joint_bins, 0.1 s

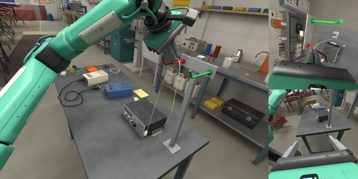R joints 61 27 -28 92 -71 89 -41, 606 -85 212, -12 90 -42, 99 14 1, 110. L joints 129 46 -87 87 -95 93 -44, 656 311 445, 67 7 -74, -74 -9 -67, 1. Torso joints 517. Camera 327 -26 574, 42 75 -51, 89 -45 8

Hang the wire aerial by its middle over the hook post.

128 128 128 128 128 128 128 255 128 128 128 128 128 128 128 12 128
